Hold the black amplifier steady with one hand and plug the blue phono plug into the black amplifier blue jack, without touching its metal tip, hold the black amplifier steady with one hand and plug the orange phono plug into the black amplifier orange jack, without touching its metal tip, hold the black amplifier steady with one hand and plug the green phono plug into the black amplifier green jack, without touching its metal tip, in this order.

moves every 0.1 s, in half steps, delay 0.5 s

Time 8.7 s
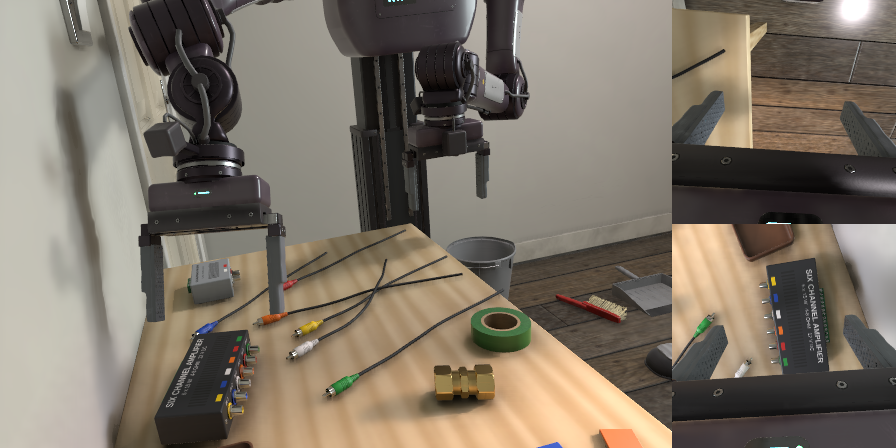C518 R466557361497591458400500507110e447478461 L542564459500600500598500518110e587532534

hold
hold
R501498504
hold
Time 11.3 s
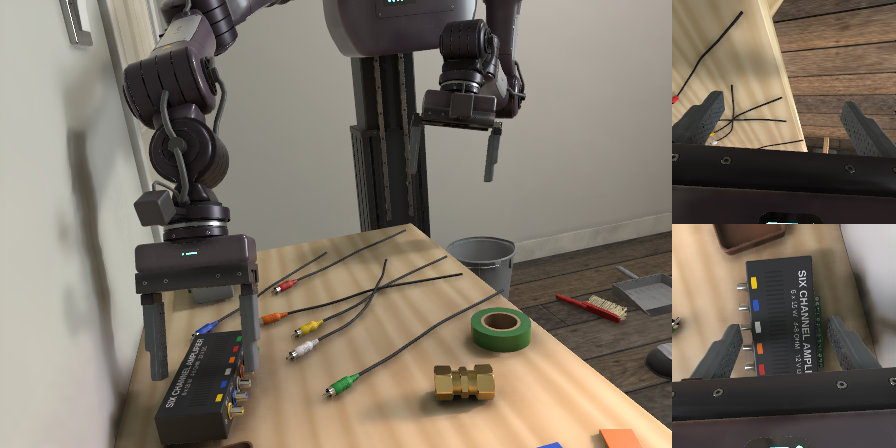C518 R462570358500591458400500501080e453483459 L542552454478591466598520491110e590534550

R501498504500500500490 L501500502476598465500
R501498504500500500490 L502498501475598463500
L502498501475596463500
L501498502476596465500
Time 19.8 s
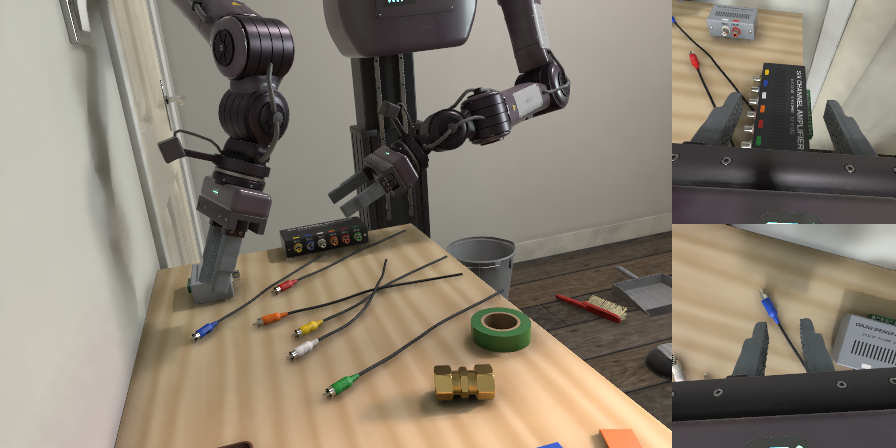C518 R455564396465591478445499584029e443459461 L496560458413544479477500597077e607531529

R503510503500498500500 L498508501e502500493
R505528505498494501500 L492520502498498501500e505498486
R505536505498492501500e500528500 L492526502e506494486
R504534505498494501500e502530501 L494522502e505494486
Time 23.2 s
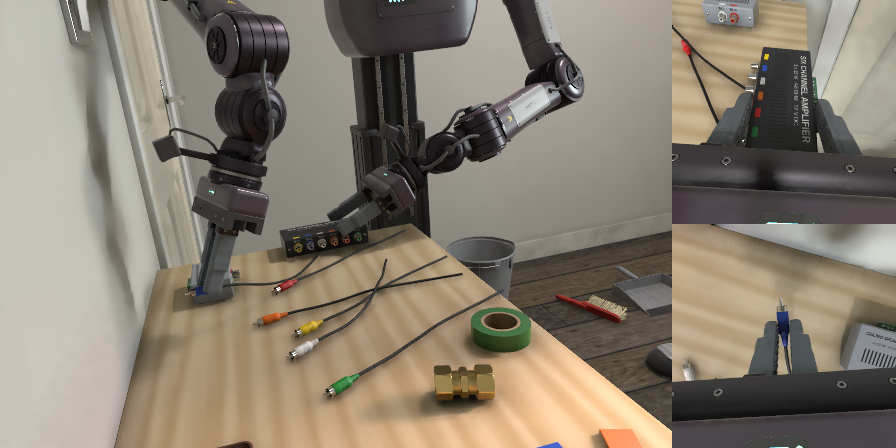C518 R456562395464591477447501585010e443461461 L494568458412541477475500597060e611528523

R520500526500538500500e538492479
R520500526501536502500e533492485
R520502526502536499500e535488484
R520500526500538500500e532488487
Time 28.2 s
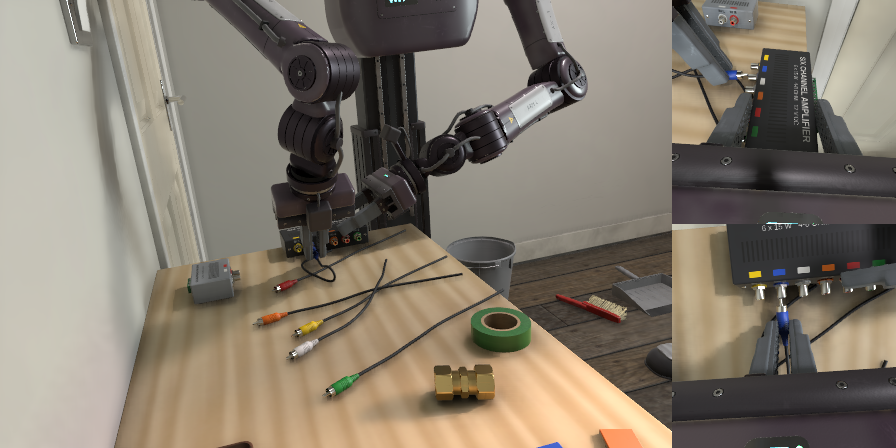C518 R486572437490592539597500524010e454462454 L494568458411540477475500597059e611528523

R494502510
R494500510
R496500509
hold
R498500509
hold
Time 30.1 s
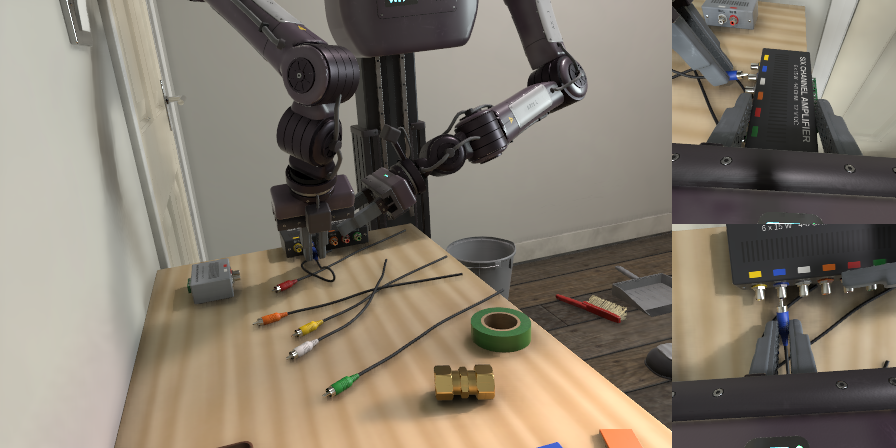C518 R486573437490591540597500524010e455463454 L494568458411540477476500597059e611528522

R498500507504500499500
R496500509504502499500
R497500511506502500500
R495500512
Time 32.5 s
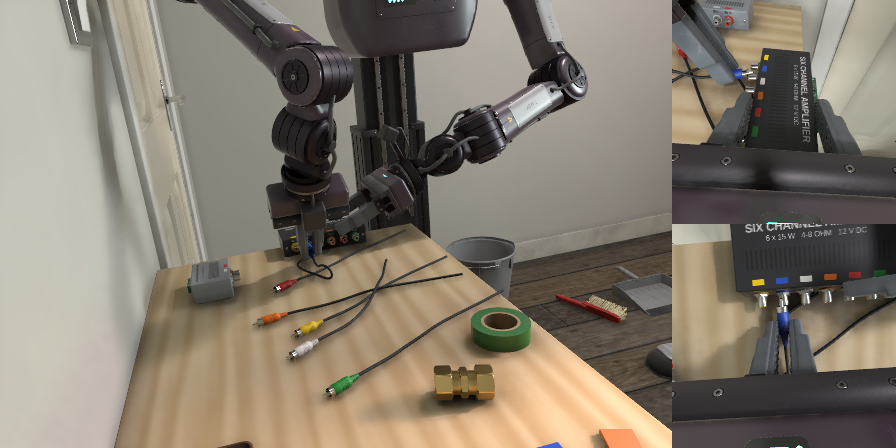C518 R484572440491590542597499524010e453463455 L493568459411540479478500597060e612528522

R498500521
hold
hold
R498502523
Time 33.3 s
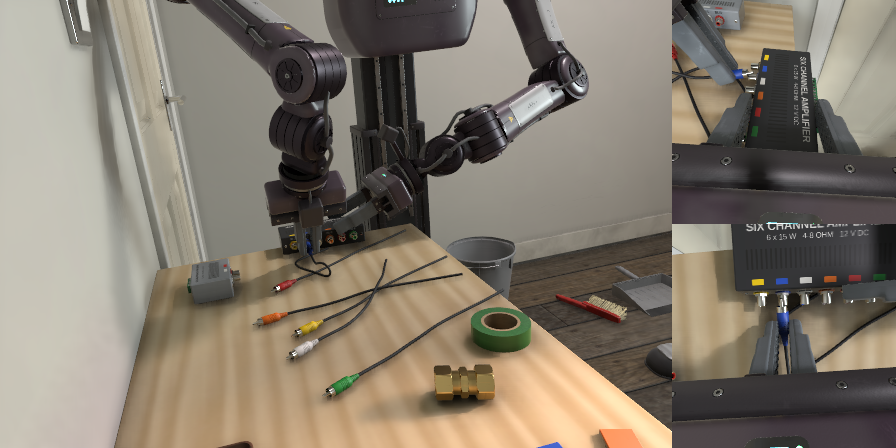C518 R483572442491591540597499523010e449462457 L493568460410540483481499598060e612527522

hold
R497500526
R495500528
hold
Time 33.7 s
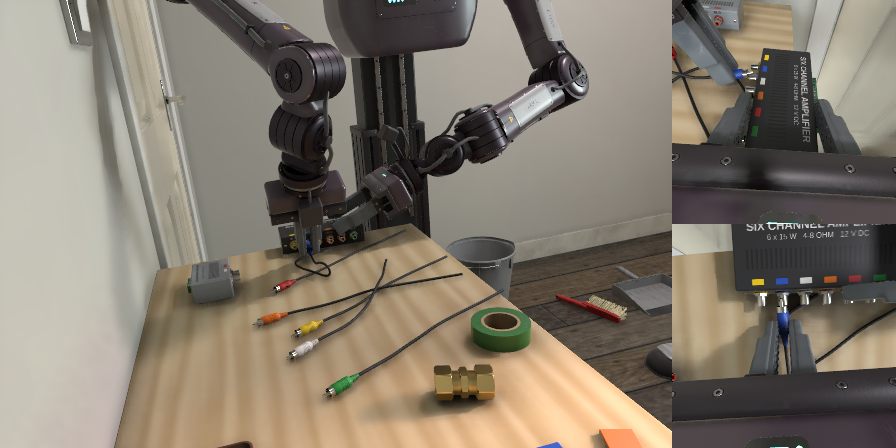C518 R483572443491591540597499523010e449462457 L493568461410540483481499598060e612527522

R497502526
hold
hold
R497502528
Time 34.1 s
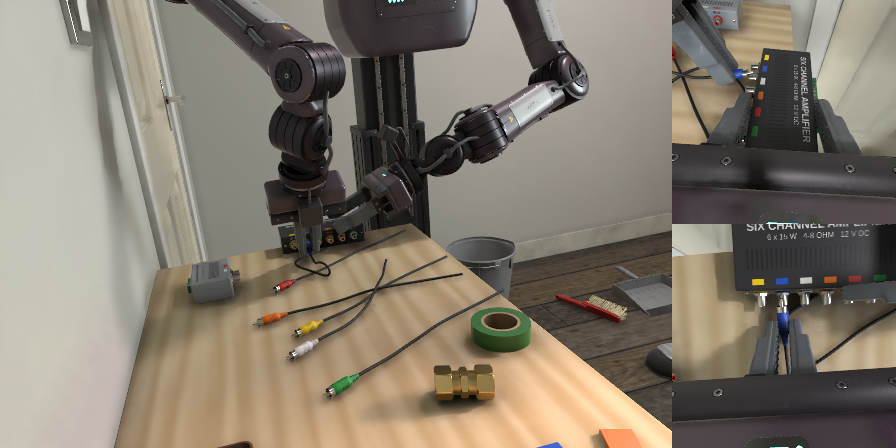C518 R483572443491591540597499523010e449462457 L493568461410540483481499598060e612527522

R496502530
hold
hold
R498502517 L507500473
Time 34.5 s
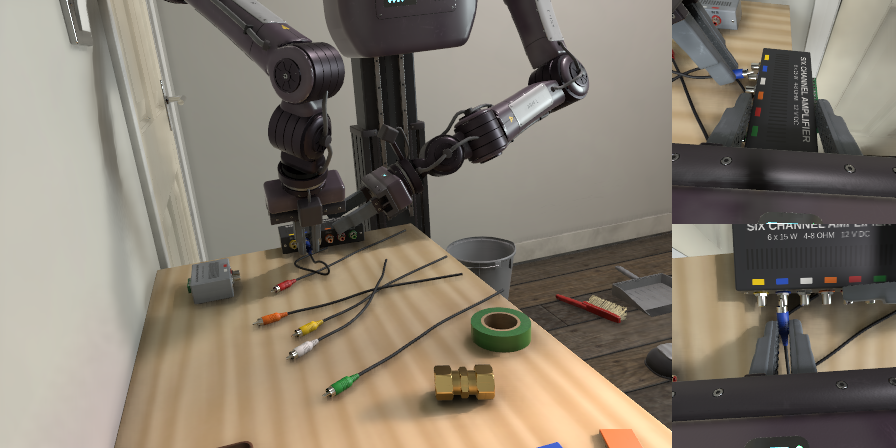C518 R483572443491591540597499523010e448462457 L493568461410540484482499598060e612527521

R502502506
R504500493
R506500484
R507500479
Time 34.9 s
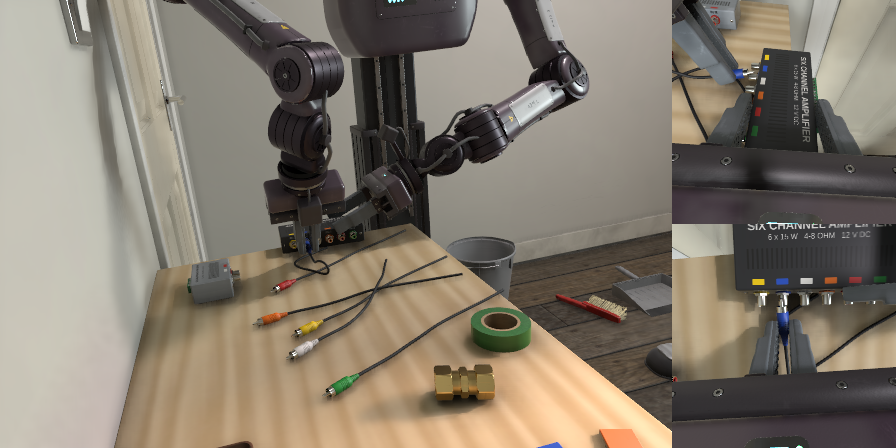C518 R483572443491592539597499523010e448462457 L493568461410540484482499598060e612527521

R506500478500500500500 L505500495
R506500484491500498500
R504500493485500498500
R505498496482498497500e479486508 L502506501
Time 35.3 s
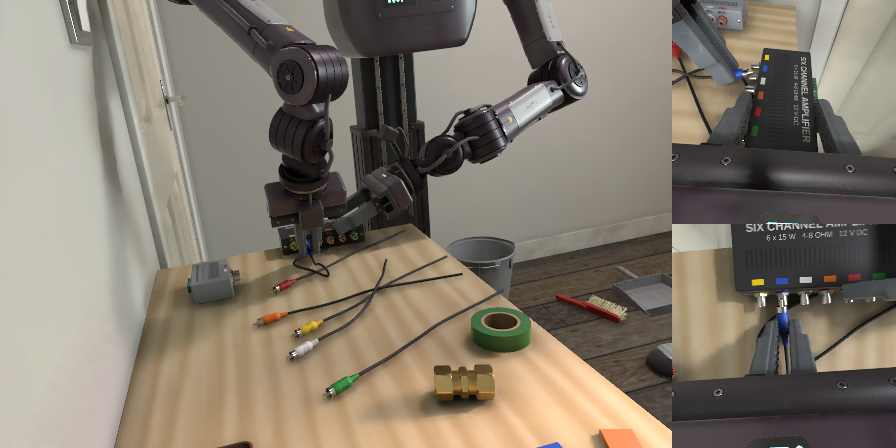C518 R484572441491590542597499523010e451463456 L493568459410540481479499598060e612527522

R505498496482498497500 L502512501e501496489
R505498495482500497500 L502520501e502494485
R505500495484500496500 L502526501e503496487
R503500495489500497500 L502532501e501496487
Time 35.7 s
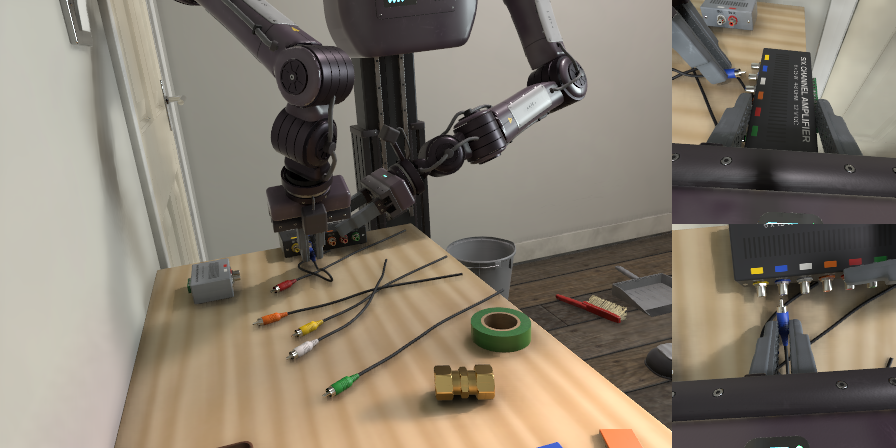C518 R485573437492592539597499523010e454464455 L493568458411540478476500597060e611528523

L502538501e499498490
L502540501e496498493
hold
hold
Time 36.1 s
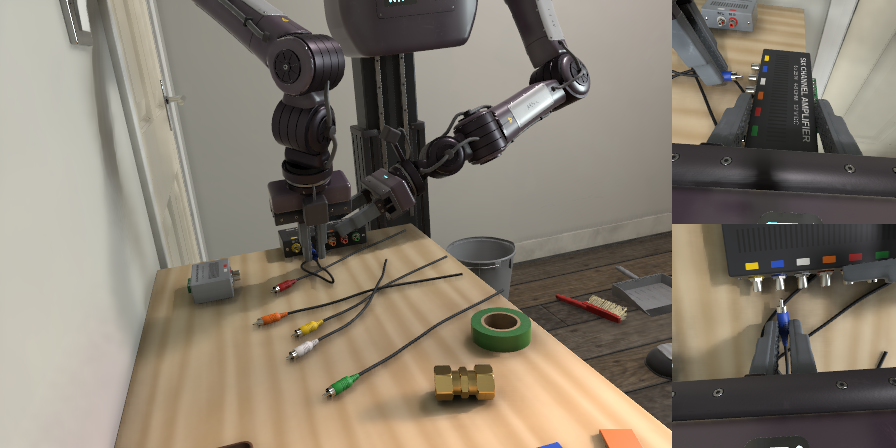C518 R486572436494596527597499524010e448461457 L493568458410538478476500597060e612527521

hold
R495498504498500499500
R491498507493500498500
R491498507
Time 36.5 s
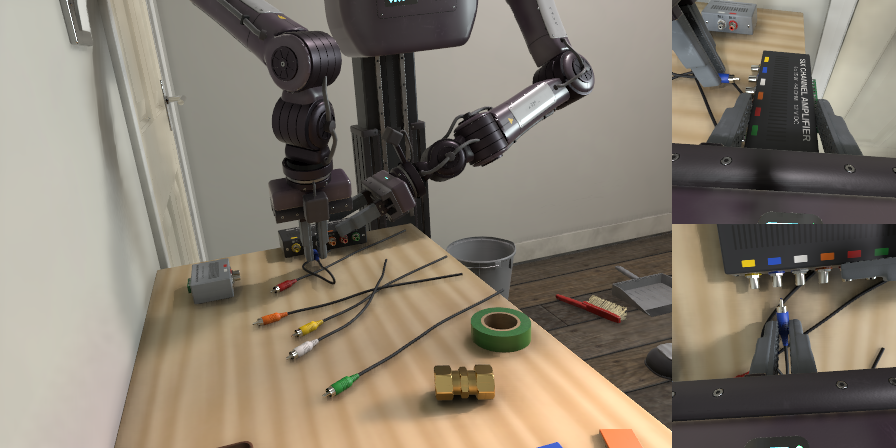C518 R486572435495597524597499524010e446461459 L493568458409536478476500597060e613526519

R496500507
R498500507
R496500507500500500500
R496500507
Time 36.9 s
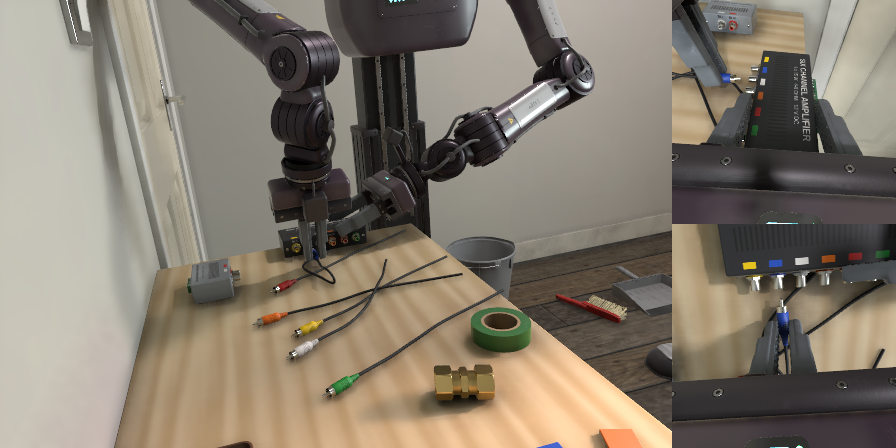C518 R486572436495597522597499524010e445461459 L493568458409536478476500597060e613526519

R496500507
hold
hold
hold
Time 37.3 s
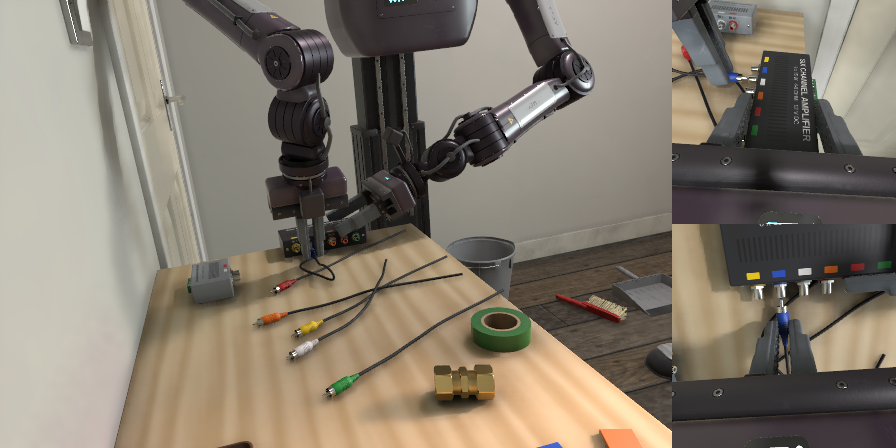C518 R485572438496598521597499524010e443460461 L493568458409536478476500597060e613526519

R495500505
R495500512
R494500514
R494500516
R493502519
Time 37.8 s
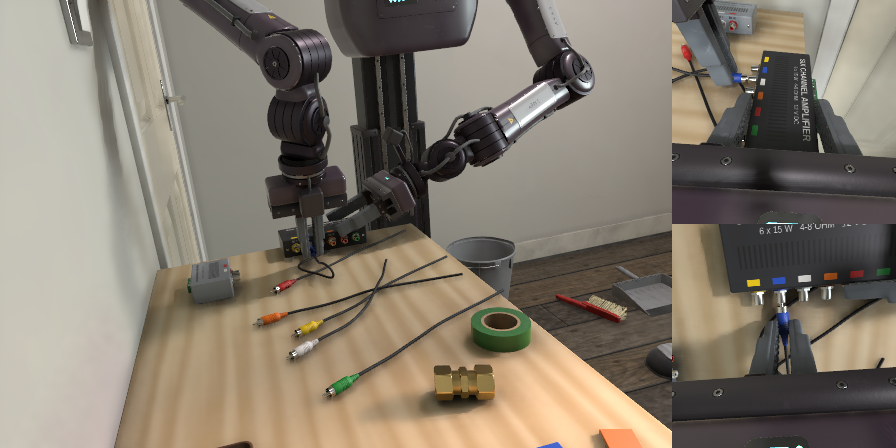C518 R485572439496598520597499524010e441460462 L493568458409536478476500597060e613526519

R492502523
R493502527
R492502529
R493502533
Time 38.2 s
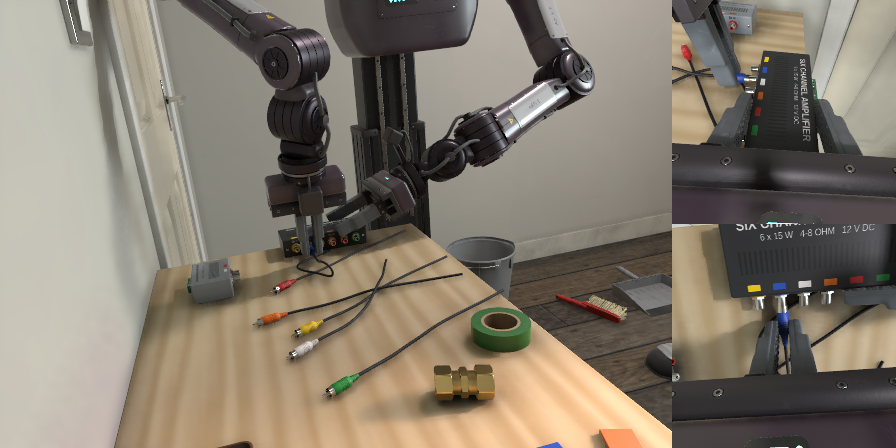C518 R485572440496598519597499524010e440460462 L493568458409536478476500597060e613526519

R493502535
hold
R495502528
hold
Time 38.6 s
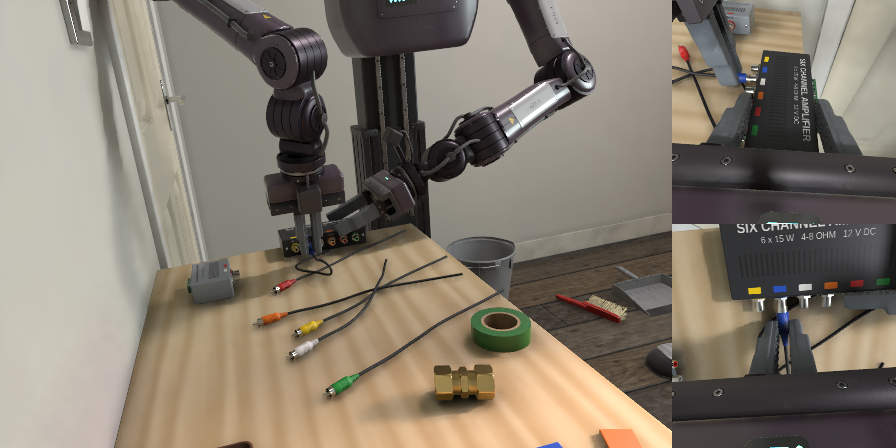C518 R484572440496598517597500524010e438460464 L493568458409536479478500598060e613526519

hold
hold
R495502528
R496502530
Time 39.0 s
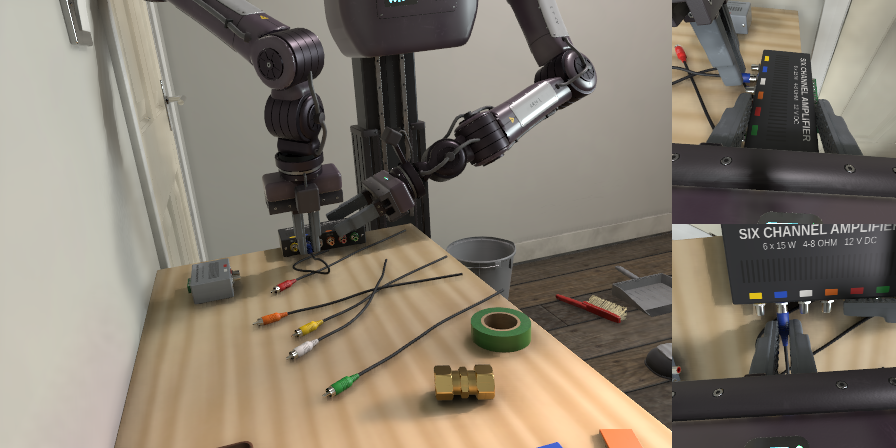C518 R484572442496598517597500523010e437460465 L493568458409537481479501598060e613525518

R496502532
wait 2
R499502519
R501502510
R502502501
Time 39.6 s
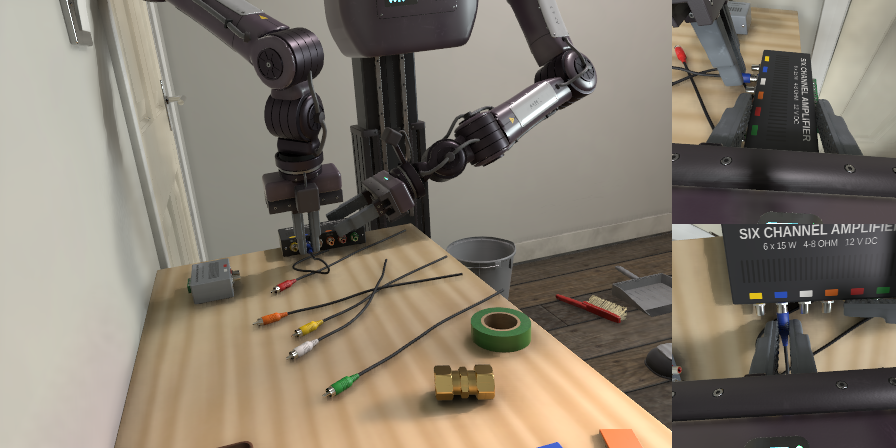C518 R483572442496599516597500523010e437460465 L493568458409537481480501598060e613525518

R503500495
R502500493
R503500495500500500500
L504538501
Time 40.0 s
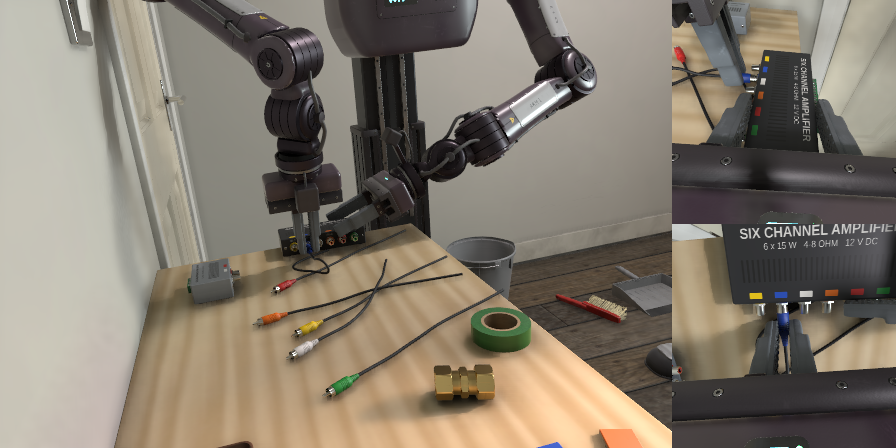C518 R483572442496598517597500523010e437460465 L493568458409537481480501598060e613525518

hold
R501500498499500498512
L506538500
hold
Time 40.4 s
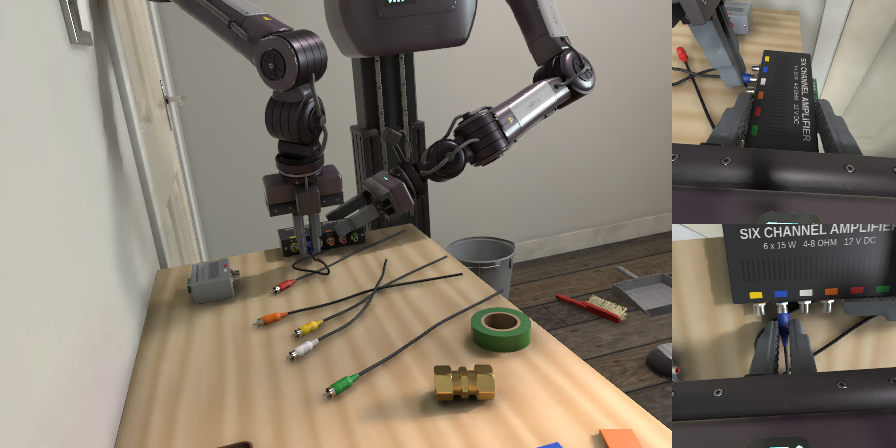C518 R484572442496598520597499524010e439461463 L493568458409537480479501598060e613525518

hold
R499498496
R501482489
R502464479e509480493
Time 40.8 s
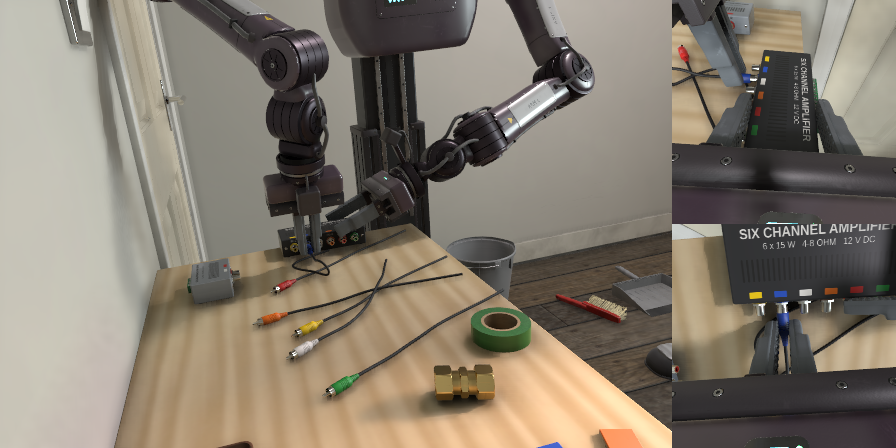C518 R484572442495598521597500524010e440461463 L493568458409537479478501597060e613526518

R502460468501492502500 Le493504504
R498468463502484501500e524478483
R495478466503474503500e528480480
R493486469503466503500
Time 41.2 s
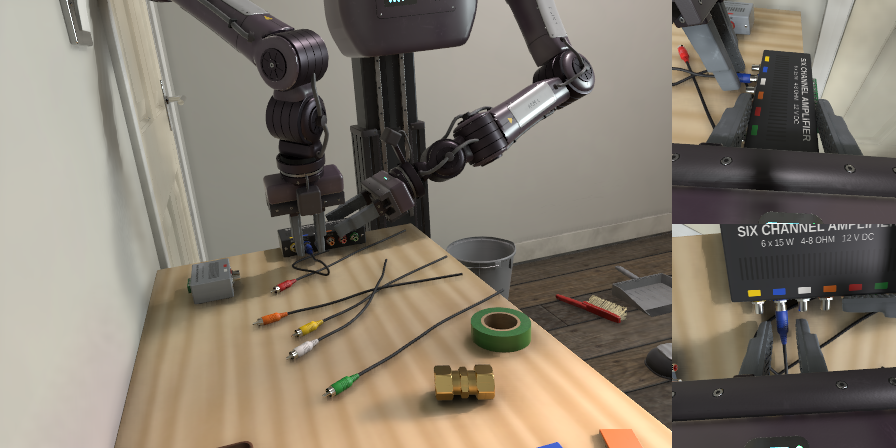C518 R484572441496598520597499524022e439461463 L493568458409537479478501597060e613526518

R491498475505464503500
R491500474505464503500
R490500472503464503500
R490502472503464503500
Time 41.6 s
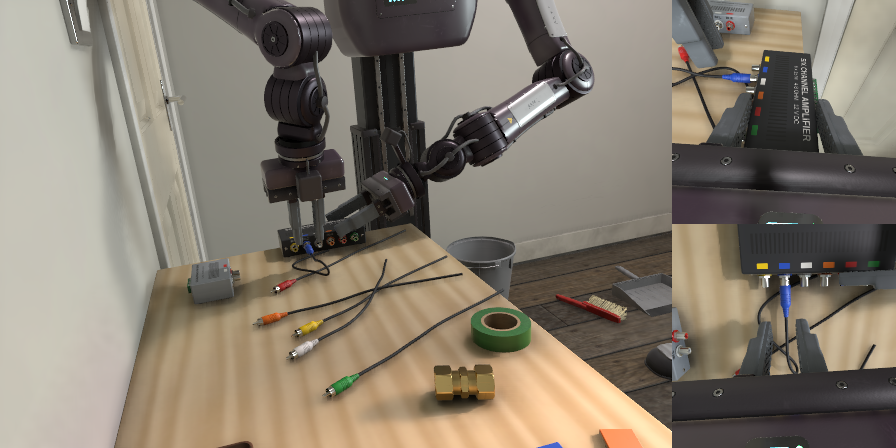C518 R484565435494598521596500529022e442457461 L493568458409536479478501597060e613526519

R490502472503464503500
R490502470503464503500
R488502470503464503500e534492487
R490502472503464503500
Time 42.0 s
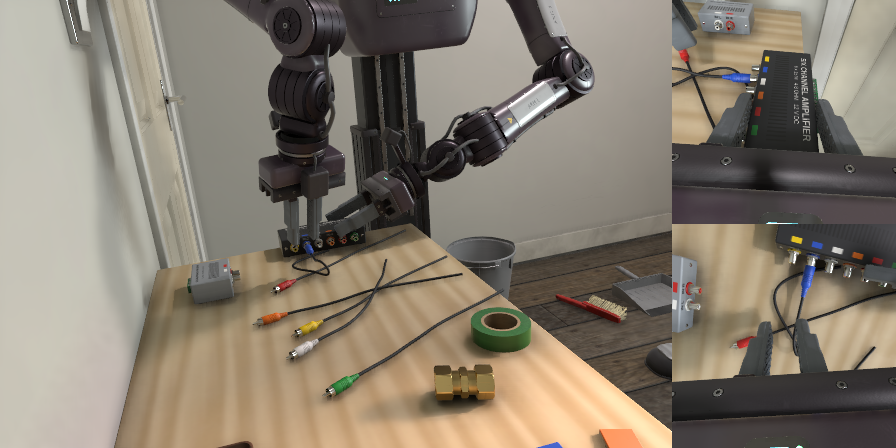C518 R483563428486597521584500554022e449455457 L493568458409536479478501597060e613525519

R490500472503464503500
R490500470503464503500
R490502470501464504500
R491502469499464504500
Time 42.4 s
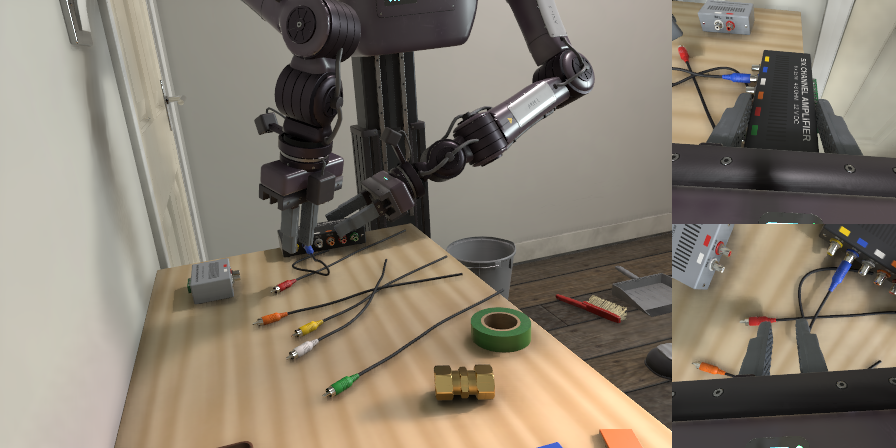C518 R481563422478596518566501575022e455454454 L493568458409536479478501597060e613525519

R489502468500464506500e515506496
R489502468500464506500e513510496 Le493504504
R491502469501464504500e510504497
R491502469499464504500e504508499 Le492498502
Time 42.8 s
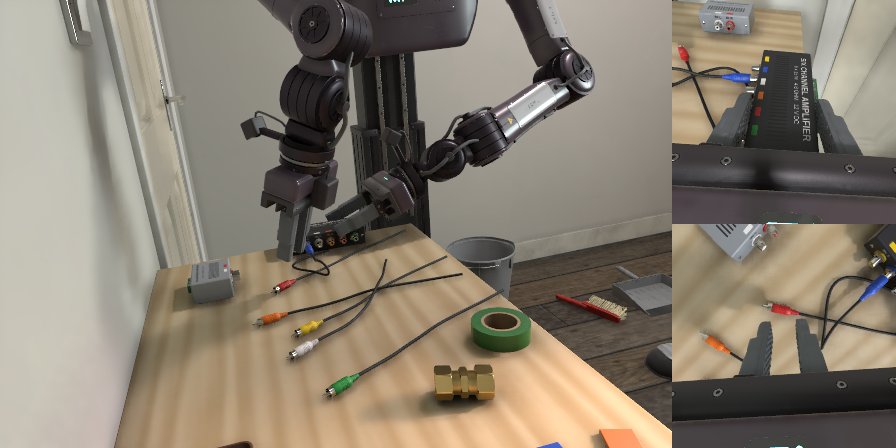C518 R479563415471595514543500590022e462453452 L493568458409536479478501597060e613526519

R491502469499464504500e499516498
R491502467499464504500e494516502 Le492500502
R491504467499464504500e488518503
R491502469499464504500e488512503
